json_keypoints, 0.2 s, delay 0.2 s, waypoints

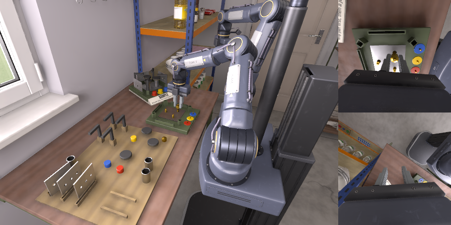R 191 -484 1113, 0 0 -100, -58 82 0, 40. L 350 -190 931, -1 0 -100, -98 20 1, 22. Base. Camera 112 713 1482, 26 -80 -54, -95 -31 2
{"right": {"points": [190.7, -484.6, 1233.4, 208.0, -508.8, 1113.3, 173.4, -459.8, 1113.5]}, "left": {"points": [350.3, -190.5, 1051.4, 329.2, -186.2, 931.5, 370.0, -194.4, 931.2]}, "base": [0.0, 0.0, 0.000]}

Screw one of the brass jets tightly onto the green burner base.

{"right": {"points": [191.3, -484.6, 1232.7, 208.8, -508.6, 1112.6, 173.8, -460.0, 1112.8]}, "left": {"points": [350.2, -190.5, 1045.4, 339.8, -188.3, 925.4, 359.4, -192.2, 925.3]}, "base": [0.3, -0.5, 0.000]}
